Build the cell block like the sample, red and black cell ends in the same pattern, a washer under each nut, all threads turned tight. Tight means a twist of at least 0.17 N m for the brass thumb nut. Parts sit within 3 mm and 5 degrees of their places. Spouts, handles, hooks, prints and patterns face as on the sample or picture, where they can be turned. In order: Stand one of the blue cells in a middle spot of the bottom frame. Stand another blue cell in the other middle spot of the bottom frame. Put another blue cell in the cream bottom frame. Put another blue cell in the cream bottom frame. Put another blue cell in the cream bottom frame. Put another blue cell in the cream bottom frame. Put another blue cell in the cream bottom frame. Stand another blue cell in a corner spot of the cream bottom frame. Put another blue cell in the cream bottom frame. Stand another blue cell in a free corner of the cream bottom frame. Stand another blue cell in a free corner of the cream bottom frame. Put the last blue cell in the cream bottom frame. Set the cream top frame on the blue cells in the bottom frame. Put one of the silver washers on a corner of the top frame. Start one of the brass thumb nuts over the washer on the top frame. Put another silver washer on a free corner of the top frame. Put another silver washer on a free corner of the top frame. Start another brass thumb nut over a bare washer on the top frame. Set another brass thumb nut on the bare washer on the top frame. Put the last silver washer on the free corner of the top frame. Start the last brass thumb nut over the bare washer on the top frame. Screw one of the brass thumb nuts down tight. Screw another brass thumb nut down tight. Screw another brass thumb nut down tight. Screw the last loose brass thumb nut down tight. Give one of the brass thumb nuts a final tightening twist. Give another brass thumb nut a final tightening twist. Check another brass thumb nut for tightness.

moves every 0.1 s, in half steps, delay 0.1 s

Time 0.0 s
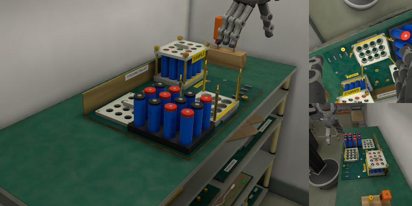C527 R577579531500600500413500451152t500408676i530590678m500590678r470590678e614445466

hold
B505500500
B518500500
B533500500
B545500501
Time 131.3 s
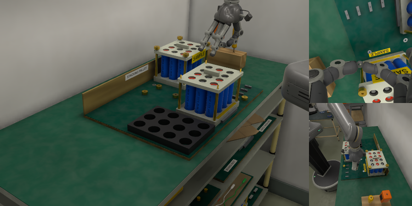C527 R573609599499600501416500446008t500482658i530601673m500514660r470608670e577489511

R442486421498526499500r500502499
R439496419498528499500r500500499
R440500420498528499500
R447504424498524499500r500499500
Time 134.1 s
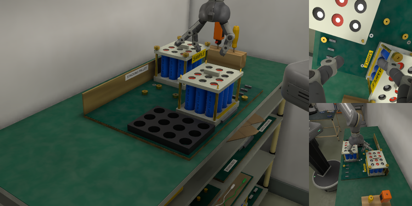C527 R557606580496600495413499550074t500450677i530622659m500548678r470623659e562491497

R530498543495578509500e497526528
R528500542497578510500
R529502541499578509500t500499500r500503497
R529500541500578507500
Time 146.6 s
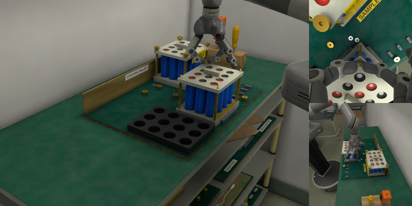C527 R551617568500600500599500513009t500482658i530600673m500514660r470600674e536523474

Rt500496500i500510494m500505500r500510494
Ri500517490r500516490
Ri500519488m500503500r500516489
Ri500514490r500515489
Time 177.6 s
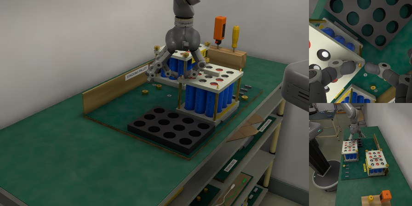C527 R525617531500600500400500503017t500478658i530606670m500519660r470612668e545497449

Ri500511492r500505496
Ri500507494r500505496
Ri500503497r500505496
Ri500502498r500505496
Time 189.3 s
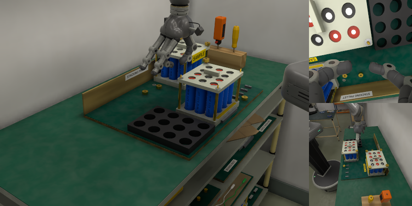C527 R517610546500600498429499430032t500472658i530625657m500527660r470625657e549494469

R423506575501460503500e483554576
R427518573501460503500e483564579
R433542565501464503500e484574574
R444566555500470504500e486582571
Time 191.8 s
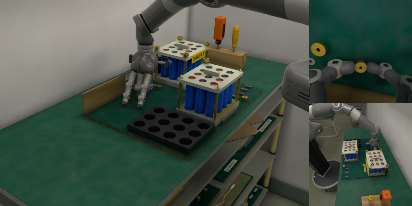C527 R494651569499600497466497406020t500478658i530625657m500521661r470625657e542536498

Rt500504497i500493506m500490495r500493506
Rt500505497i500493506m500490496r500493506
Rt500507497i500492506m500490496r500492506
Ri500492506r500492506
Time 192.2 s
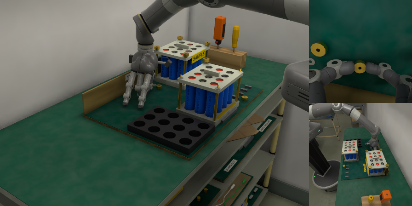C527 R494651569499600497466497406018t500477657i530618662m500518659r470618662e542536498

R500496500i500492506r500492506
R503484499500498500500i500492505m500490496r500492505
R505466496i500492505r500492505
R512444484500492500500i500492505r500492505e499446474
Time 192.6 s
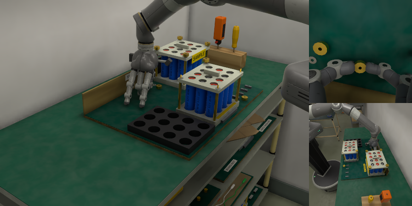C527 R494648569499600497467497406017t500478657i530608670m500519659r470608670e542532498

R519426472500486500500i500492505r500492505e502424462
R529420459500480500500i500492505r500492504
R540422449500476500500e527392467
R546428442499472497500e548382482
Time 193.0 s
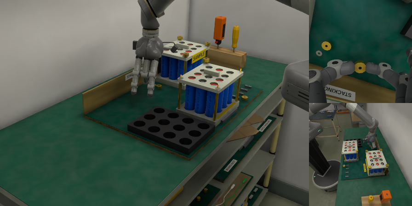C527 R500632561498600498480497402017t500478657i530599675m500518660r470599675e545512489

R550432436499468497500i500499500r500496502e562384490
R548436435499468497500e570392493
R549438434498468499500e576402497
R549440434498468499500i500498501e581410497
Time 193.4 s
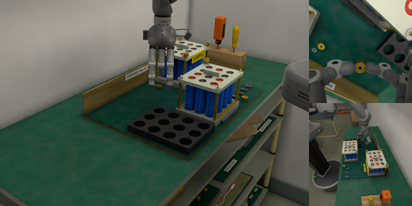C527 R511618547499600498504498400017t500478657i530598675m500518660r470595676e560487487

R552442433499466497500e584422496
R551454435499466497500e576436497
R546472439498470499500e566452499
R529498459498480499500e537476508
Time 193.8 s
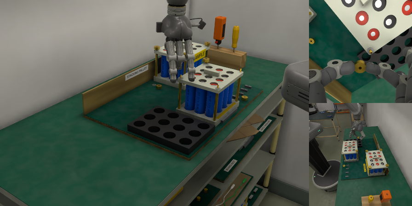C527 R521608533500600498529498404017t500478657i530596676m500518660r470595677e577472486

R514518480498490499500e509500512
R503518495e497506510
Re497504505
R500498500498500499500
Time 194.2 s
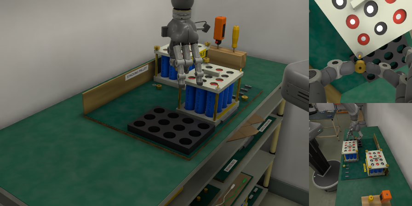C527 R523611530500600498533498406017t500478657i530596676m500518660r470595677e578472488

hold
R500500500
R502500501
R508508502
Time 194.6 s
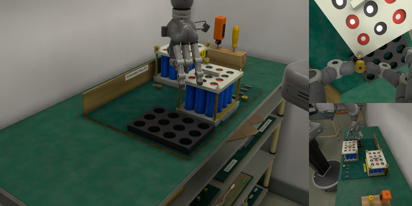C527 R523611530501600497533497406017t500478657i530596676m500518660r470595677e578472488

R511516504e503504514
R509518505e504506516
R503516502e501506514
R500514500e498506511
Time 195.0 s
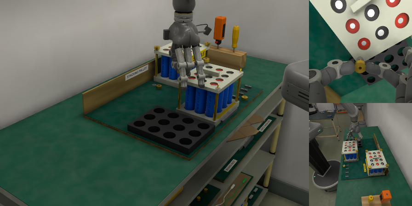C527 R525614531501600497533497406017t500478657i530596676m500518660r470595677e578474491

R500514500e496506507
Re496504502
R500502500
hold
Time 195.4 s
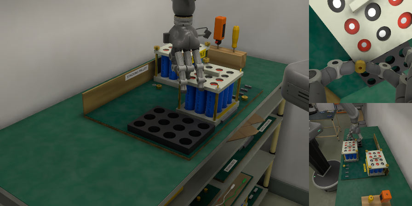C527 R525616531501600497533497406017t500478657i530596676m500519660r470595677e578475492

hold
R500500500500526500500
R500500500500556500500
R498500499500584500500
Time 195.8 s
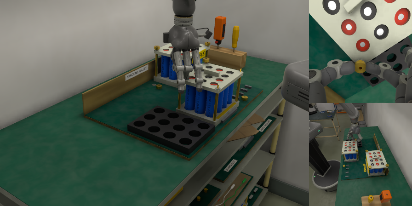C527 R525616531500600497513497401017t500478657i530596676m500519660r470595677e577474491

R500500500500604500500
R500500500501612498500
R500500500501614498500e474502461
R500500500500614500500
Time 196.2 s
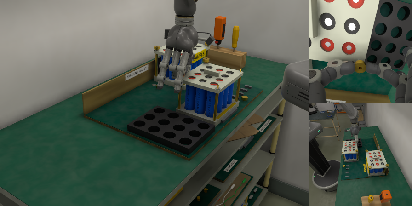C527 R525616531499600498436497424017t500478657i530596676m500519660r470595677e572475484

R500500500500614500500
R500500500500614500500e472508458
R500500500500612500500
R500500500500612500500
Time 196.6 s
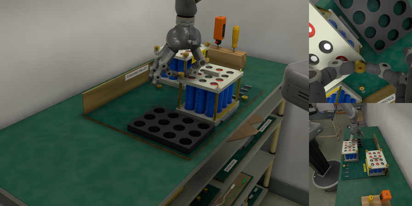C527 R525616531497600500400497500017t500478657i530596676m500518660r470595677e567476475

R500500500500612500500
R501500498500614500500e464520451
R501502498501612498500
R501502498501612498500
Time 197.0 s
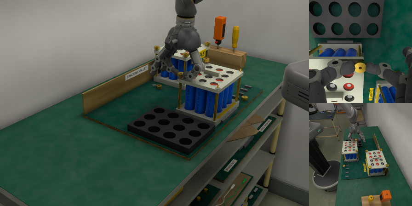C527 R525616531498600502428497569017t500478657i530596676m500519660r470595677e562479468

R500500500500610500500t500505498m500492496
R500500500500592500500t500502500m500497499e470530461
R501500498500568500500t500499500m500501500
R500502500500536500500t500498500m500502500
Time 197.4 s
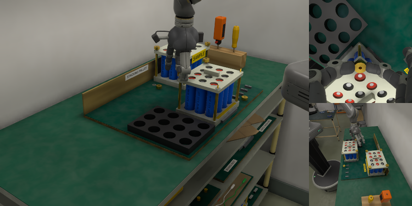C527 R525616531500600503500497600019t500478657i530596676m500520660r470595677e553486457

R500502500500512500500t500496500m500503500
Rt500495500m500504500
Rt500494500i500514492m500505500r500515492
Rt500497501i500517490r500520488
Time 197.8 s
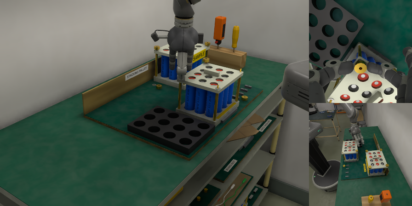C527 R525616531500600503506497600026t500474657i530596676m500523660r470595676e553487456

Ri500517490r500521487
R500496500t500498501i500516489m500503500r500516489
R500482500t500491502i500513490m500511503r500512491
R499464502500496500500t500487509i500509492m500519516
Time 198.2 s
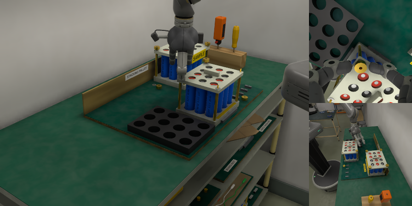C527 R525615531500600503505497600035t500470658i530620662m500528661r470621661e554486456

R496442511500482500500t500476517m500523517r500504497
R489428522500464500500t500470516i500504496m500526513e531470511
R481442535498444499500t500468510i500505496m500526505e524478530
R473468545498426499500t500476503m500522501e513492552
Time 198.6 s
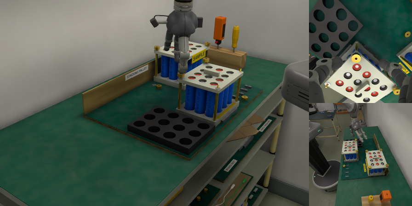C527 R522602535499600503479497598095t500440676i530621661m500559678r470624658e559480459

R469494552498418499500e503504562
R470510550498418499500t500494499e497514563
R471522548500420500500
R470528547500420500500t500498500
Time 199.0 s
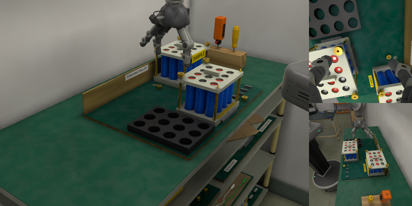C527 R516602545499600501431499572122t500426676i530625657m500572678r470624657e559481469

R469530549500418500500
R470532550499418502500
R471534548499420502500e494538561
R471536548502420501500e492542556
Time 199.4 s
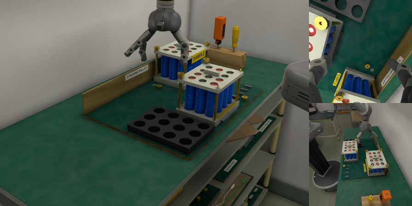C527 R509610557500600499401500510124t500425676i530625657m500573678r470624657e558490488

R470542547502418501500e493546559
R471548548502418501500e494554561
R473560549502420501500e494562561
R473572545502426501500e491572558
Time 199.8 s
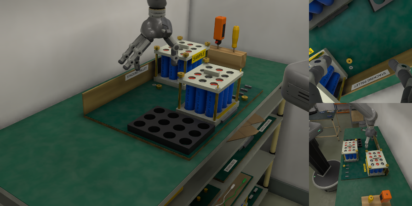C527 R502621568500600500413500450124t500425676i530625657m500573678r470624657e556503501

R478580533502442501500
R485582521502462501500
R493562512502480501500
R497540505
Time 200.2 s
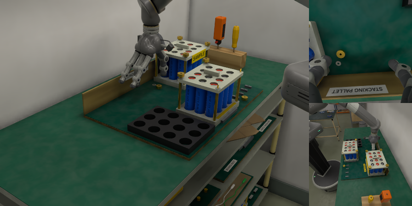C527 R499637573501600500434500425124t500425676i530625657m500573678r470624657e554517509

R498518499501498503500
hold
hold
hold
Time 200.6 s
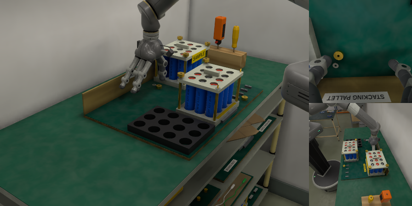C527 R499640573500600500435500424124t500425676i530625657m500573678r470624657e554518510

hold
R503514499
R503526499
R501526498
R497514498
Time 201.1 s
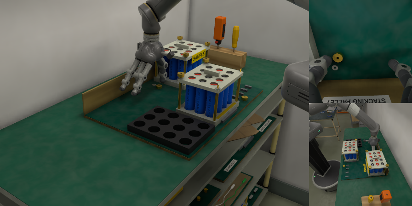C527 R499644573500600500435500424124t500425676i530625657m500573678r470624657e554521511

R492506490
R484502484
R480502479
R479502476
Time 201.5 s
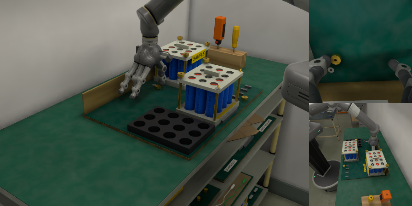C527 R497645571500600500435500424125t500424676i530625657m500573678r470624657e553521510

R479500476t500501500
R480500479
R483500481
R488498486
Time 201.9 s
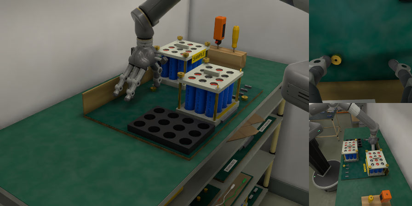C527 R492645566500600500435500424124t500425676i530625657m500573678r470624657e550521506

R494492494
R498486499
R502478501
R502474501
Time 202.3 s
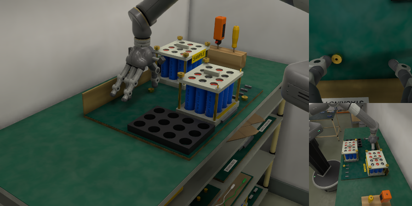C527 R491643564500600500435500424124t500425676i530625657m500573678r470624657e550519505

R500482500
hold
hold
hold
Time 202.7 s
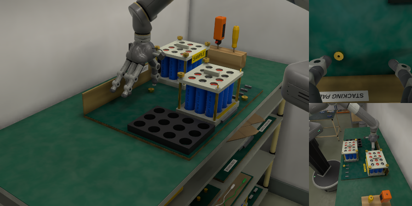C527 R491640564500600500435500424124t500425676i530625657m500573678r470624657e551518505

R502486501t500504500m500495500
R502470501t500512500m500488500
R501460503m500488500e501480491
R502458504500496500500t500509500m500488500
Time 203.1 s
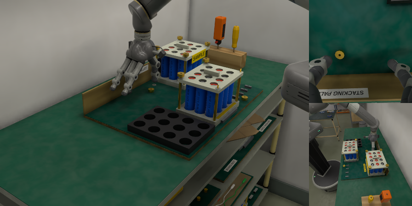C527 R491637565500600500435500424117t500428676i530625657m500568678r470624657e551516505

R507464509498490499500t500506500m500488500
R514472515498486499500t500505500m500488500
R518496520499484502500t500506500m500488498
R518520520499482502500t500508500m500488492
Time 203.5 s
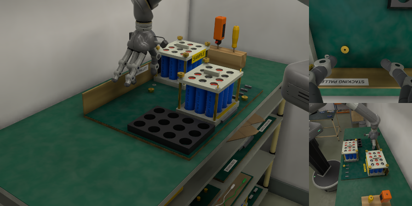C527 R493629567500600500441499419090t500438676i530625657m500552678r470624657e554512506

R517534519498482499500t500509500m500488487
R513538517498484499500t500509500m500487485
R512536514499488502500t500509498m500489489
R512534514499490502500t500511491m500489494
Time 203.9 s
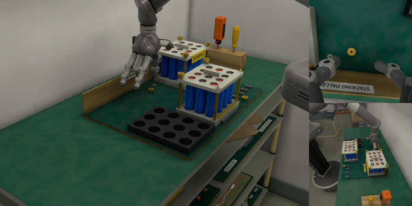C527 R496636571500600498452498412065t500447676i530625657m500535664r470624657e555517511

R511532513500488500500t500512487m500498498
R510534511500488500500t500513484m500496500
R508530510499492502500t500512488
R508524510499494502500t500509493m500497500
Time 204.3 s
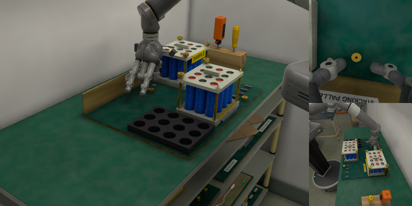C527 R499643574500600498459498409043t500462662i530625657m500529660r470624657e556522514

R504514505t500506498
R502504501502498501500t500497504m500498499
R500498500i500498502m500494498r500497503
Rt500501500i500500499m500500499r500501500
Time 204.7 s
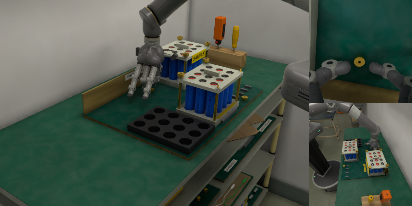C527 R500646574499600498462497408036t500467659i530625657m500526660r470624657e556523515

Rt500505498m500501500
Ri500501499m500503501
Ri500505496
Ri500505496
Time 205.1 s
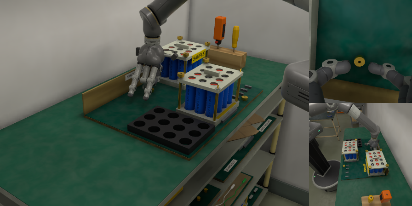C527 R500646575499600498462497408033t500470658i530621660m500526660r470624658e556523515

Ri500502498
hold
hold
R500510500i500502498
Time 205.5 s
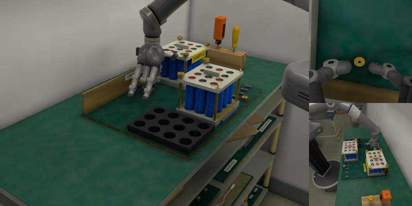C527 R500646575499600498462497408032t500471658i530623659m500526660r470624658e556523515

R500520500
R500524500
R500520500t500504500m500496500
R502514501t500505500m500495500
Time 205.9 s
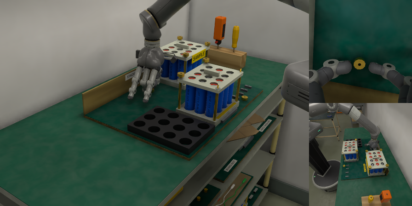C527 R499649575499600498462497408032t500471658i530622659m500526660r470624658e556525516

R502506501
Rt500504500m500495500
Rt500503500m500495500
Rt500499500m500499500
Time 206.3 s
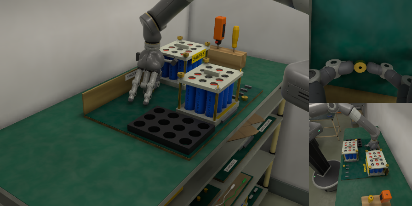C527 R500651575499600498462497408022t500476658i530622659m500521660r470624658e556526516

R500502500t500500498i500502498m500497498r500499500
Rt500503497i500498502m500493496r500496503
Rt500506497i500494505m500489495r500492506
Ri500491507m500491496r500492506
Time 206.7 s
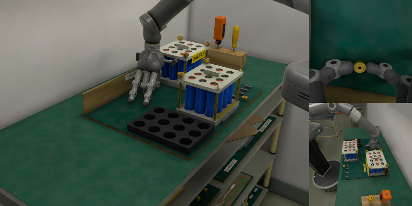C527 R500651575499600498462497408020t500476657i530620661m500519659r470618663e556527516

Rt500507498i500491507m500490496r500494504
R502496501i500493505r500495504
R502484504m500490496r500496503
R502464504t500507498
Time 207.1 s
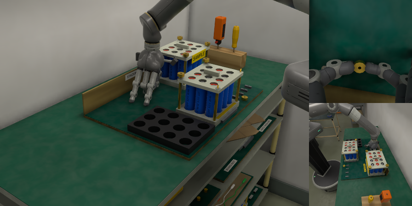C527 R499651574498600497462497408018t500477657i530611668m500518659r470610669e556525516

R500434500t500507497i500497502m500489495e499458483
R499410497
R499396497i500497502
R503394499
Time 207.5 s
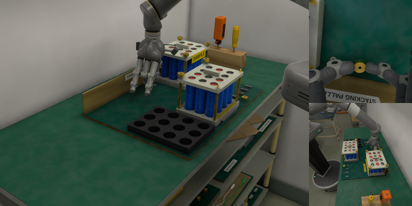C527 R500635574498600498462498408018t500477657i530607671m500518659r470608670e558513512

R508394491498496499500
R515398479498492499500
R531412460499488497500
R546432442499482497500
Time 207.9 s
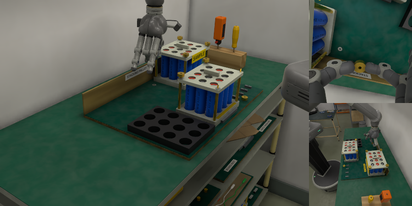C527 R502613571498600498466497406018t500477657i530606671m500518659r470608670e564497506

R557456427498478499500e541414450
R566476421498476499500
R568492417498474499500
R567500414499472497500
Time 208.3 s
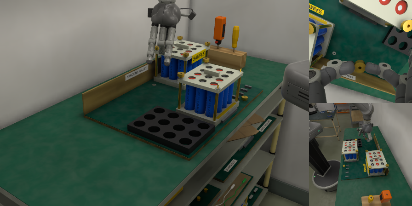C527 R515604555499600498482498402018t500477657i530606671m500518659r470608670e574479496

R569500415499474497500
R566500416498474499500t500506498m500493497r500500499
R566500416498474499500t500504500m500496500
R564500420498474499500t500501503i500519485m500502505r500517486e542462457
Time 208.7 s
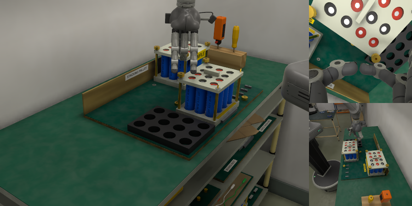C527 R530604537499600498502498400000t500484655i530606671m500507654r470606672e586468487

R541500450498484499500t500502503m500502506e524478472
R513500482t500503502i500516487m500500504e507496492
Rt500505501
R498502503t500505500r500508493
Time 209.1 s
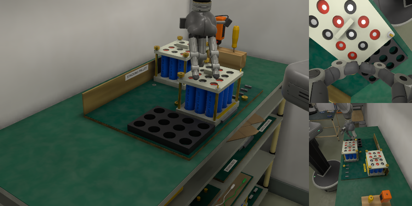C527 R537604528500600498512498401000t500486658i530624658m500508660r470618663e589465483

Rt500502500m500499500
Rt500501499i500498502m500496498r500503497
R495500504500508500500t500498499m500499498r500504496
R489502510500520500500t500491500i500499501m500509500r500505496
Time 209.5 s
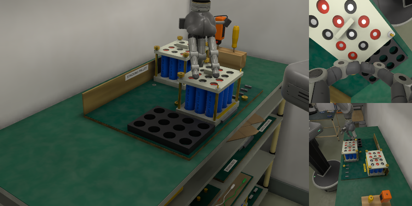C527 R537604528500600497511497401000t500488658i530624658m500508660r470620661e589465484

R482504519500538500500t500485500i500501499m500518500r500505496
R472508528502556501500t500484501m500519500r500505496
R466510533503568499500t500488501m500513500
R463510534501574498500
